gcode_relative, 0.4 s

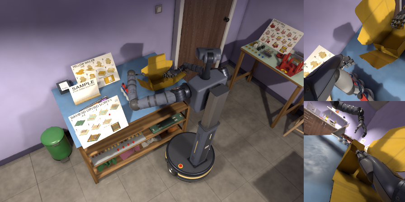R 566 -81 835, -4 52 -85, 15 85 51, 28, tips 50 106 74, 27 143 97, 4 154 102, -18 145 97, -40 122 86. L 580 338 1007, 4 -2 -100, -90 44 -4, 77, tips 15 -2 124, 21 -92 126, 4 -96 125, -13 -97 122, -28 -97 106. Base. Camera -803 984 2397, 58 -35 -74, -52 -85 0

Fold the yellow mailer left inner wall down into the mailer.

T1 G91 G1 X0.0 Y0.0 Z0.0 A0.0 B0.0 C0.0 S28.8
T1 M100 (thumb) -0.3 -0.6 1.6
T1 M100 (little) -0.3 1.6 -1.1
T2 G91 G1 X-1.0 Y-0.8 Z-23.6 A0.4 B1.4 C0.7 S64.6
T2 M100 (thumb) 0.1 -3.3 0.2
T2 M100 (index) -0.1 1.6 0.3
T2 M100 (middle) 0.1 5.7 0.0
T2 M100 (ring) 0.1 8.4 0.1
T2 M100 (little) -0.3 7.3 1.9
